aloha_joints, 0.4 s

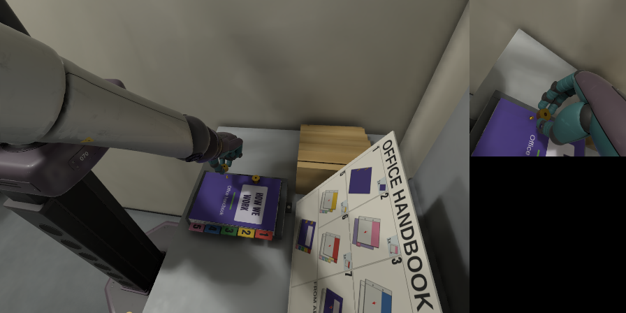R joints 40 66 43 127 -44 3 -56, 347 129 101, 0 0 -100, 11 99 0, 12, tips 15 34 124, 24 60 125, 6 61 125, -10 43 56, -22 41 51. Torso joints 800. Base. Camera 535 -267 586, -25 64 -72, 97 22 -13
[0.691, 1.146, 0.759, 2.211, -0.760, 0.054, -0.971, 0.12, 0.015, 0.034, 0.124, 0.024, 0.060, 0.125, 0.006, 0.061, 0.125, -0.010, 0.043, 0.056, -0.022, 0.041, 0.051, 0.800, 0.000, 0.000, 0.000]

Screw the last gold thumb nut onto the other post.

[0.633, 1.210, 0.683, 2.172, -0.779, -0.008, -0.985, 0.00, 0.016, 0.046, 0.120, 0.023, 0.055, 0.123, 0.006, 0.054, 0.122, -0.010, 0.043, 0.056, -0.021, 0.041, 0.051, 0.800, 0.000, 0.000, 0.000]
